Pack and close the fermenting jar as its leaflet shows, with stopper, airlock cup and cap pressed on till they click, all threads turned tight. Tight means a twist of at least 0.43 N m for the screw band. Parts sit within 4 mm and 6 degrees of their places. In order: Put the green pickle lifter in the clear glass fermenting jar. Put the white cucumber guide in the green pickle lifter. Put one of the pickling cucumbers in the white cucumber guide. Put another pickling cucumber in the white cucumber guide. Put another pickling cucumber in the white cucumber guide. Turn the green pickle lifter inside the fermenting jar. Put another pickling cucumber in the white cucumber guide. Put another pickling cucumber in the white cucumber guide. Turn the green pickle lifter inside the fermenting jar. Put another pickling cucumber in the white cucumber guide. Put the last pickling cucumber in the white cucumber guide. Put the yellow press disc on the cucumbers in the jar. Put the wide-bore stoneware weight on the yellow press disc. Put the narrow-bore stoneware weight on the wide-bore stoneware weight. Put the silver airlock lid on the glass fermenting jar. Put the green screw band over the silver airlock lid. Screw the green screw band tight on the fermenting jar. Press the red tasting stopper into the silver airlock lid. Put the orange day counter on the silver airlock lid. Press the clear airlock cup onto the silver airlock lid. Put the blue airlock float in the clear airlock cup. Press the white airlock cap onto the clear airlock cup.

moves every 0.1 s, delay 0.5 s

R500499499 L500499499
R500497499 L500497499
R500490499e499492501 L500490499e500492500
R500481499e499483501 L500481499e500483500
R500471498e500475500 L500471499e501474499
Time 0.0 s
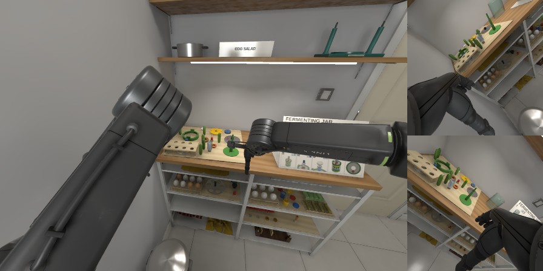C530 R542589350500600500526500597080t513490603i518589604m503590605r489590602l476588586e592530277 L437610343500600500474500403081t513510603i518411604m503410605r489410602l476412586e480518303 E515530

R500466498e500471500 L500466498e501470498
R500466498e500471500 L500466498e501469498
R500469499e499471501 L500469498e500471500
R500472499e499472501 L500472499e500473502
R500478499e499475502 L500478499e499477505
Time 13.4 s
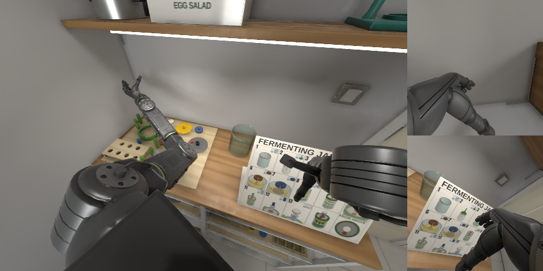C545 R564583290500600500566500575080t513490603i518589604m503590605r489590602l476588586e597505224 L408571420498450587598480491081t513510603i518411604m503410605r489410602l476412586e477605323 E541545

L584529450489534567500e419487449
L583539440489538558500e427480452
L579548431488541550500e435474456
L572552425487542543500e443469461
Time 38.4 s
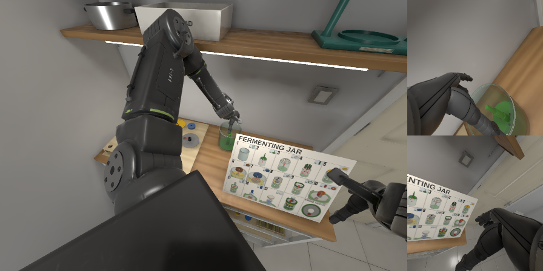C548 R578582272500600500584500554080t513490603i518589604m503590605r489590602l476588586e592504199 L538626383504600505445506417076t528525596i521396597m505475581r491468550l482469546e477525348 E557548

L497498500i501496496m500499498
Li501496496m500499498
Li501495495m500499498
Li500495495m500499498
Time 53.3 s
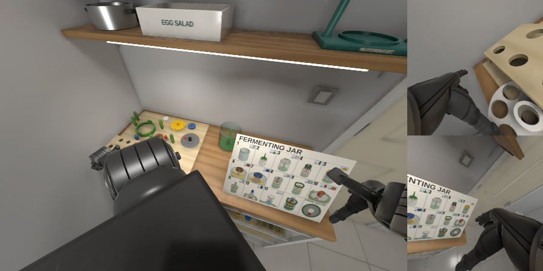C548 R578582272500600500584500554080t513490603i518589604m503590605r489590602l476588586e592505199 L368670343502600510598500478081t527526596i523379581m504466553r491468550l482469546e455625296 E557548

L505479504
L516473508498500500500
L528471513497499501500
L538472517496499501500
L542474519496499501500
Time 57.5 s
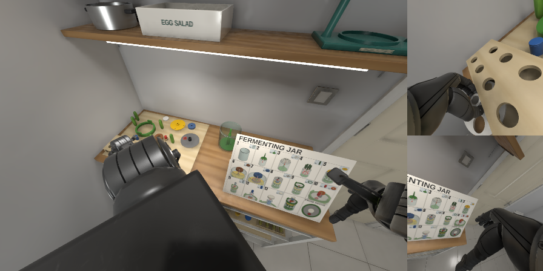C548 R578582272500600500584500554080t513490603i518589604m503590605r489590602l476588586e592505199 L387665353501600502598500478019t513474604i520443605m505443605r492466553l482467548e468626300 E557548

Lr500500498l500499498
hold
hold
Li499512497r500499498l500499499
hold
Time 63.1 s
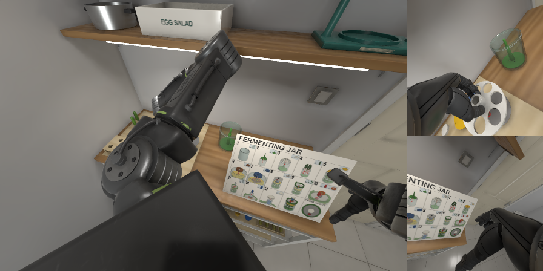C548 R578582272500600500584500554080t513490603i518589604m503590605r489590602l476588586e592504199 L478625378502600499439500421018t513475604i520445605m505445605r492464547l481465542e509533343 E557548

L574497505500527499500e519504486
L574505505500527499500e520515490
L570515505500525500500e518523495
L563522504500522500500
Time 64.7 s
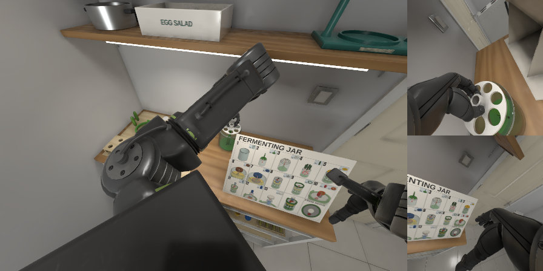C548 R578582271500600500584500554080t513490603i518589604m503590605r489590602l476588586e591504199 L538628383500600497401500483018t512475604i520445605m505445605r492464547l481465542e528536330 E557548

L501513499498505500500
L500521499
L500528499
L499530499e496524508
L499526498e495520508
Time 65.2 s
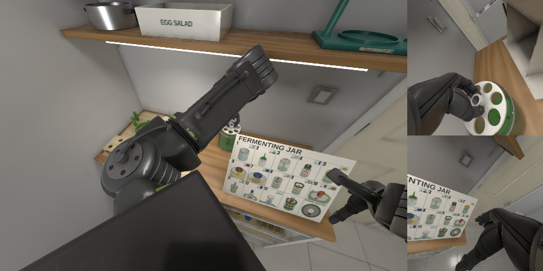C548 R578582271500600500584500554080t513490603i518589604m503590605r489590602l476588586e591504199 L538629383500600496401500487018t512475604i520445605m505445605r492464547l481465542e528538331 E557548

L499520498
hold
hold
L500501498
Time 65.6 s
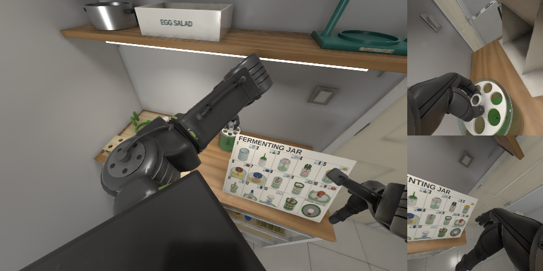C548 R578582271500600500584500554080t513490603i518589604m503590605r489590602l476588586e591504199 L538636383500600494400499491018t512475604i520445605m505445605r492464547l481465542e527544333 E557548

hold
hold
hold
hold
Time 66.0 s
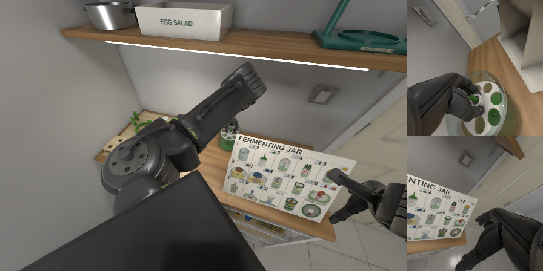C548 R578581271500600500584500554080t513490603i518589604m503590605r489590602l476588586e591504198 L538642383500600494400499491018t512475604i520445605m505445605r492464547l481465542e526547335 E557548

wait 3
L499506498
L499514498e502518500
Re501501501 L499521498e503526498
L499523499e502528499
L500521499
L500518499
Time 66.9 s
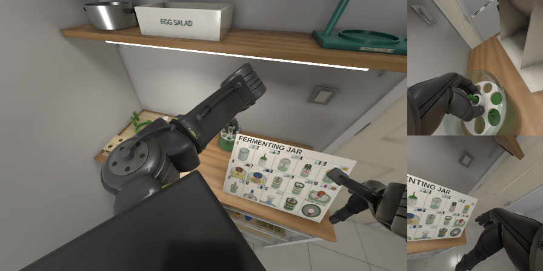C548 R578581271500600500584500554080t513490603i518589604m503590605r489590602l476588586e591504199 L538642383500600494400499491018t512475604i520445605m505445605r492464547l481465542e526548335 E557548

hold
hold
hold
hold
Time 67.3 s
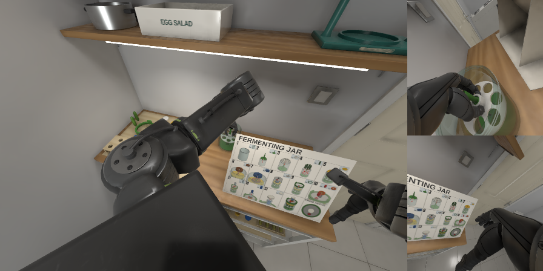C548 R578582271500600500584500554080t513490603i518589604m503590605r489590602l476588586e591504199 L538647383500600494400499491018t512475604i520445605m505445605r492464547l481465542e527553334 E557548

Lt502485495i499509497m499507498
Lt500495499i500503499m500502499
Lt500501500i500499500m500499500
L499500498t500501500i500498500
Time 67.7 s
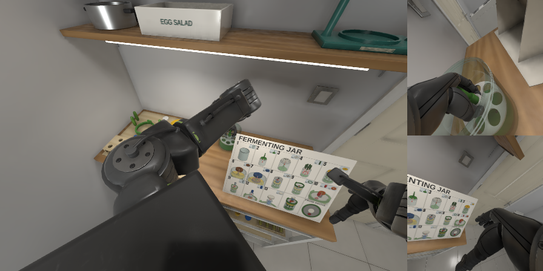C548 R578581271500600500584500554080t513490603i518589604m503590605r489590602l476588586e591504198 L538652383500600494400499491018t512475604i520445605m505445605r492464547l481465542e526557335 E557548

Lt500501500i499498500m500498500
Lt500502500i499498500m500498500
Lt500505500i499496500m500495500r500501501l500500501
Ll501502502
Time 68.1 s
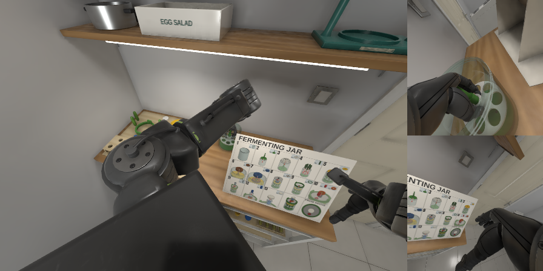C548 R578581271500600500584500554080t513490603i518589604m503590605r489590602l476588586e591504199 L538652383500600494400499491020t512477604i521444605m505444605r492464547l481465542e526557335 E557548

Li500498500m500498500r500502505l500501503
Lr500501504l501502505
L500498499
L500490499r500499503
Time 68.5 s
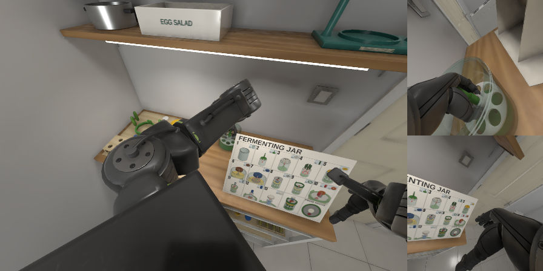C548 R578581271500600500584500554080t513490603i518589604m503590605r489590602l476588586e591504199 L538652383500600494400499491024t512478604i520441605m505442605r492464547l481465542e526557335 E557548

L500479499r500500503l500500502
L500464499
L500453499
L500446498r500500501l500500501e506461492
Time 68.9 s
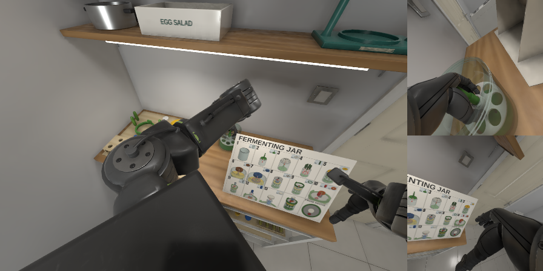C548 R578581271500600500584500554080t513490603i518589604m503590605r489590602l476588586e591504199 L538652383500600494400499491031t512482604i520439605m505439605r492466551l482467547e526557335 E557548

L500446498r500500501e504460491
L499452498e501464493
L499462499e499472495
L499475499e498481497
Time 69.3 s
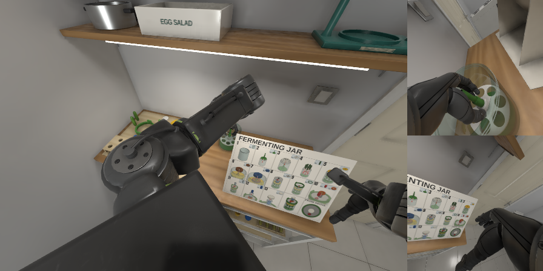C548 R578581271500600500584500554080t513490603i518589604m503590605r489590602l476588586e591504198 L538644383500600495400500491031t512482604i520439605m505439605r492466554l482467549e528551333 E557548

Le498490499
hold
hold
hold
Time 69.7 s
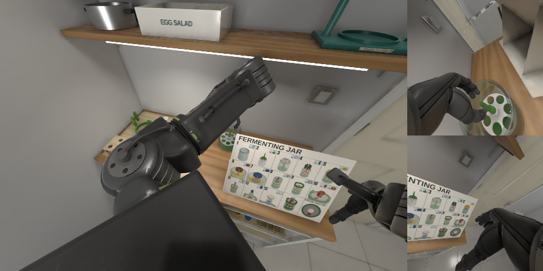C548 R578582271500600500584500554080t513490603i518589604m503590605r489590602l476588586e591504199 L538629383500600495400500491031t512482604i520439605m505439605r492466555l482467550e529540331 E557548

L499499499
L491499501502497501500
L473498507507490505500e508504493
L448491515515480510500e516506485
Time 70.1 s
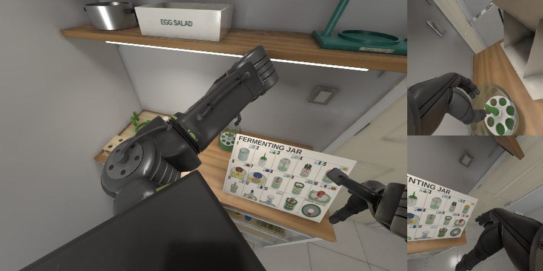C548 R578582271500600500584500554080t513490603i518589604m503590605r489590602l476588586e591504199 L538626383500600494400499491031t512482604i520439605m505439605r492466555l482467550e528537330 E557548

L429479521523473514500e523508477
L425468522527472514500e524509475
L439467517524478512500e519507479
L462475510517486508500e512504486
Le507504492
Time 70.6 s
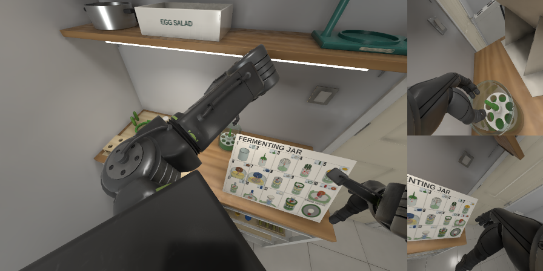C548 R578582271500600500584500554080t513490603i518589604m503590605r489590602l476588586e591504198 L531626385496600499402496483031t512482604i520439605m505439605r492466555l482467550e530537329 E557548

L493494501
hold
hold
hold
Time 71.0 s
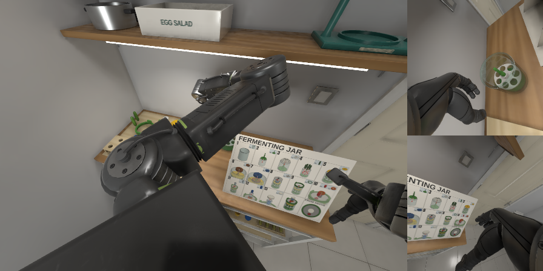C548 R578582272500600500584500554080t513490603i518589604m503590605r489590602l476588586e591504199 L512617392481596521410492457031t512482604i520439605m505439605r492466555l482467550e536539323 E557548

hold
L498501499
L494504499500498500500
L488509500500495501500e501513502
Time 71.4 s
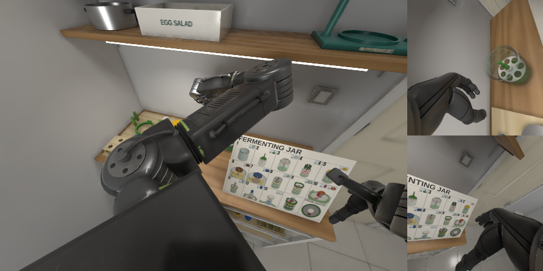C548 R578582271500600500584500554080t513490603i518589604m503590605r489590602l476588586e591504199 L510616393479595524411492455031t512482604i520439605m505439605r492466555l482467550e537539322 E557548

L480515500500492502500e501524504
L472521500500488503500e501533505
L463527500500485505500e501543505
L454530500501483506500e498549505
L444533500502481507500e495559504
L436532499504479508500e491567502
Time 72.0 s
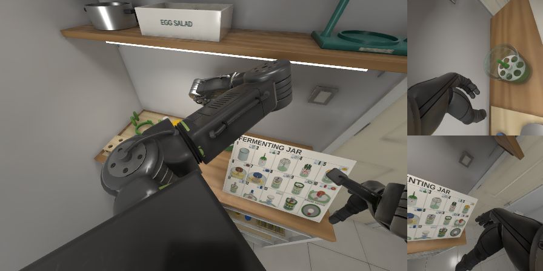C548 R578582272500600500584500554080t513490603i518589604m503590605r489590602l476588586e591504199 L508618393478595523413491452031t512482604i520439605m505439605r492466555l482467550e537542322 E557548

L428530498506478509500e486574499
L422527497509478510500e479580495
L417521496512478511500e471584491
L414514496514480511500e463586486
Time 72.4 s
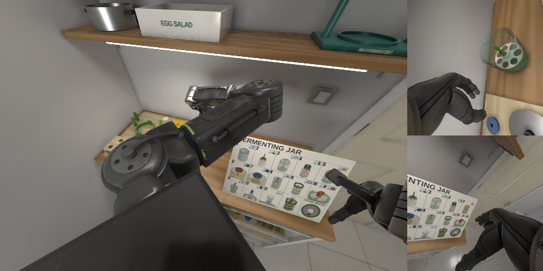C548 R578582271500600500584500554080t513490603i518589604m503590605r489590602l476588586e591504199 L496626393470594519421487440031t512482604i520439605m505439605r492466555l482467550e536556324 E557548

L414506495516483512500e454586481
L416498495517486512500e444584475
L421491495518490511500e435580469
L429484496519495510500e426574464
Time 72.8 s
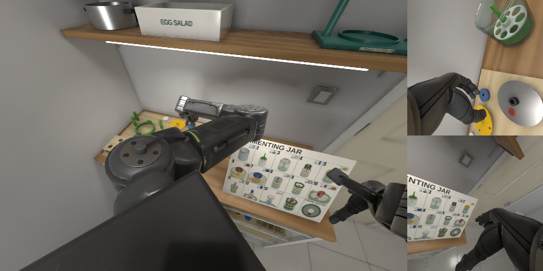C548 R578582271500600500584500554080t513490603i518589604m503590605r489590602l476588586e591504199 L474635393458589515439485422031t512482604i520439605m505439605r492466555l482467550e531579324 E557548

L438480496518499509500e418565459
L448477496517504507500e412555455
L459477495514508505500e407544452
L470478494511511503500e404532451
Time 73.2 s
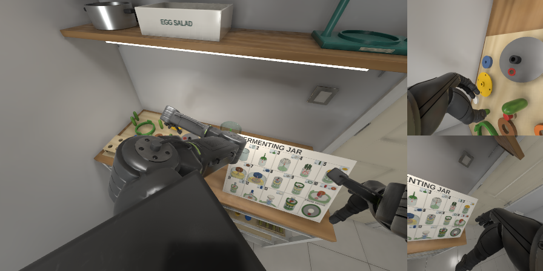C548 R578582272500600500584500554080t513490603i518589604m503590605r489590602l476588586e592504199 L448637392444581519456491411031t512482604i520439605m505439605r492466555l482467550e515605318 E557548

L481482492507514501500e403519450
L489487489503515498500e405507450
L496493485499516496500e407495452
L500499481495516495500e412485455
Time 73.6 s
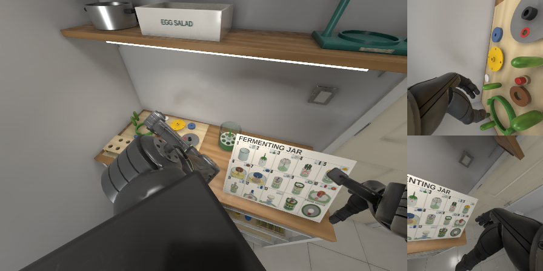C548 R578582272500600500584500554080t513490603i518589604m503590605r489590602l476588586e592504199 L429631392437571532458503409031t512482604i520439605m505439605r492466555l482467550e490623306 E557548

L503505478491515494500e418477458
L504508474488513493500e424470462
L504511472486511492500e432466467
L504513470485509492500e440463471
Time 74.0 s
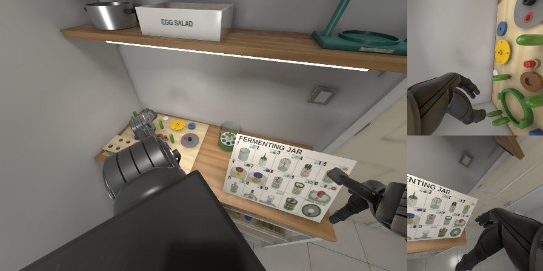C548 R578582272500600500584500554080t513490603i518589604m503590605r489590602l476588586e592504199 L423626390441567545447509416031t512482604i520439605m505439605r492466555l482467550e462628291 E557548

L503513469484508493500e448463475
L502512469485506493500e455463479
L501511471486504494500e463466483
L500509474487502495500e470470487
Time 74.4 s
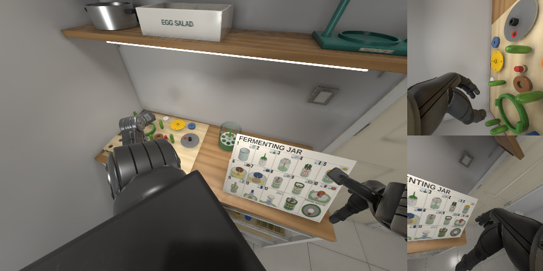C548 R578582272500600500584500554080t513490603i518589604m503590605r489590602l476588586e592504199 L424627385450573547436506423031t512482604i520439605m505439605r492466555l482467550e444623281 E557548

L499508479489501496500e478475491
L499505484492501497500e484482494
L499503489e490488496
hold
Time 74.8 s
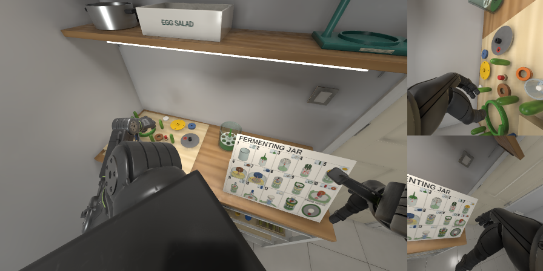C548 R578582272500600500584500554080t513490603i518589604m503590605r489590602l476588586e592504199 L426632375461584537430499429031t512482604i520439605m505439605r492466555l482467550e424609272 E557548

hold
L500499498499500500500
hold
hold
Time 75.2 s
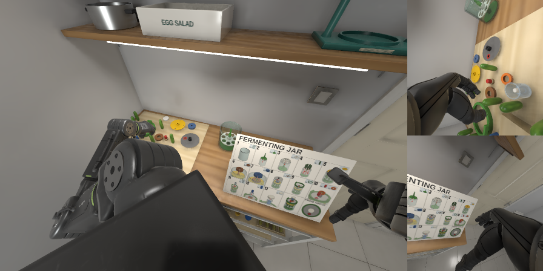C548 R578582272500600500584500554080t513490603i518589604m503590605r489590602l476588586e592504199 L426634369464589529428494430031t512482604i520439605m505439605r492466555l482467550e419604269 E557548

hold
L501500499
L502500499 B500500501
L505499500 B500501503
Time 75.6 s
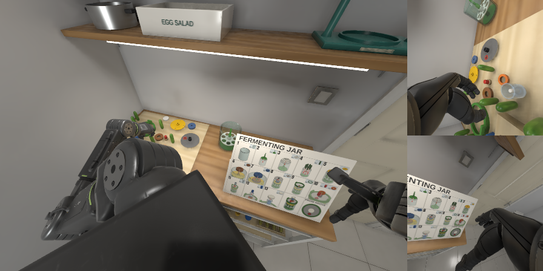C548 R578582272500600500584500554080t513490603i518589604m503590605r489590602l476588586e592504199 L426635368465590527428493431031t512482604i520439605m505439605r492466555l482467550e417602269 E557548

L508499500500501500500 B500502505
L511499501500502500500 B499503507
L514500501500503500500 B499503510
L517499501500503500500 B499504512
L520499501501503499500 B499504513
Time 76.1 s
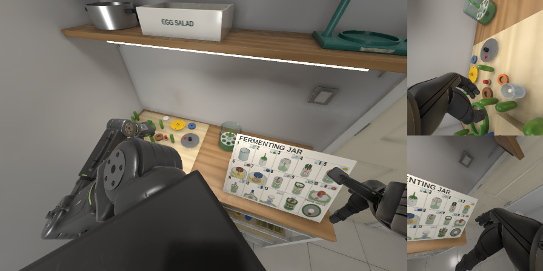C548 R578582272500600500584500554080t513490603i518589604m503590605r489590602l476588586e592504199 L426635368465590527428493431031t512482604i520439605m505439605r492466555l482467550e417602269 E557548

L524499502500504499500 B499505514
L527499502500505500500 B499505516
L530499502500505500500 B499506518
L532500502500505500500 B499506520
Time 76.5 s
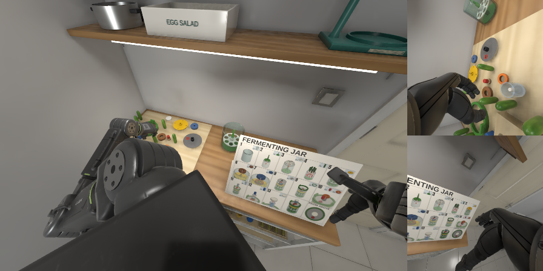C548 R578582272500600500584500554080t513490603i518589604m503590605r489590602l476588586e592504198 L429635369465590527427492432031t512482604i520439605m505439605r492466555l482467550e418603270 E557548

L534500501500505499500 B499507521
L536499500500506500500 B498507522
L538499500500506500500 B498508523
L539499499500507500500 B498508524
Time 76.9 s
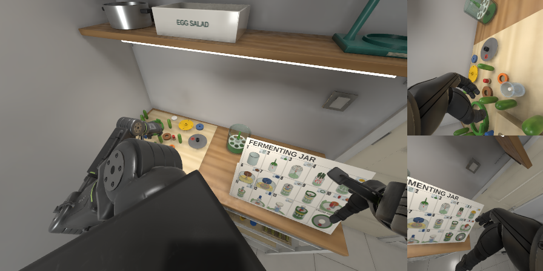C548 R578582272500600500584500554080t513490603i518589604m503590605r489590602l476588586e592504199 L438635370467590529424492436031t512482604i520439605m505439605r492466555l482467550e418604272 E557548

L540499499500507499500 B498508525
L542499498500507499500 B498508525
L543499497501507499500e512510514 B498508525
L543499496500507500500e512510514 B499508525
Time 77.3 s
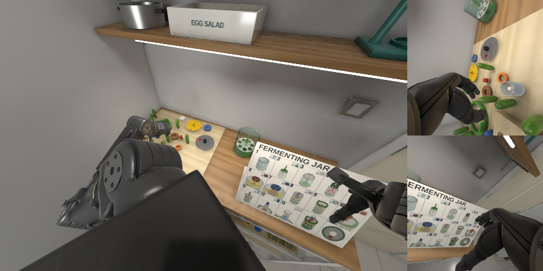C548 R578582272500600500584500554080t513490603i518589604m503590605r489590602l476588586e592504198 L447635370468590530421492440031t512482604i520439605m505439605r492466555l482467550e420605275 E557548

L543499495500507500500 B498509526
L543499495500507500500 B498509526
L542499494500507499500 B498508525
L541499494500507499500 B499508524
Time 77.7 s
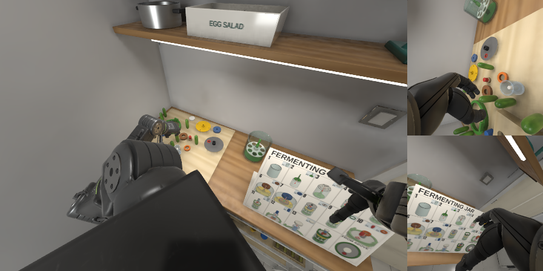C548 R578582272500600500584500554080t513490603i518589604m503590605r489590602l476588586e592504198 L460635370471590533416493445031t512482604i520439605m505439605r492466555l482467550e422607279 E557548

L540499492500507499500 B498508524
L539498492500507500500 B498508523
L537499492500506500500 B498507522
L535499491500506500500 B499507521
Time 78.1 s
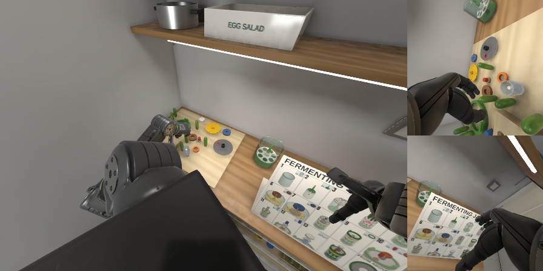C548 R578582272500600500584500554080t513490603i518589604m503590605r489590602l476588586e592504199 L475635369473590535412493452031t512482604i520439605m505439605r492466555l482467550e426611285 E557548

L533499491500506499500 B499506520
L531499491500505499500 B499506518
L528499491500505499500 B499505516
L525499492500505500500 B499505515
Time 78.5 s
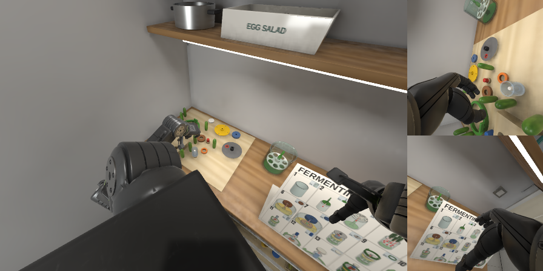C548 R578582272500600500584500554080t513490603i518589604m503590605r489590602l476588586e592504199 L487635368476590537409493459031t512482604i520439605m505439605r492466555l482467550e430613290 E557548

L522499493500504500500 B499504513
L520498493500503500500 B499504511
L517499494500503500500 B499503510
L514499494 B499503508
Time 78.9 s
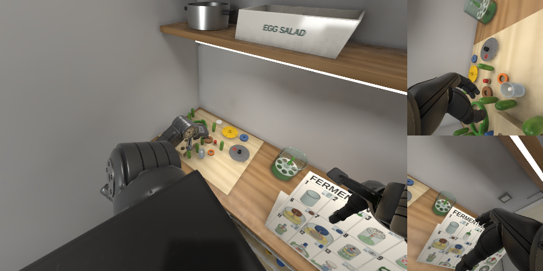C548 R578582272500600500584500554080t513490603i518589604m503590605r489590602l476588586e592504198 L496635366478590538407493463031t512482604i520439605m505439605r492466555l482467550e433615293 E557548

L510499496500502499500 B500502505
L506499496 B500501503
hold
hold
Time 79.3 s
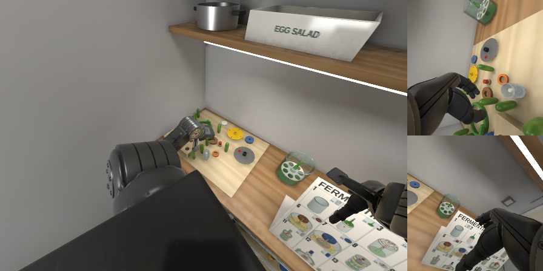C548 R578582272500600500584500554080t513490603i518589604m503590605r489590602l476588586e592504199 L504635364479590539406492467031t512482604i520439605m505439605r492466555l482467550e436616296 E557548

hold
L500499499
hold
hold
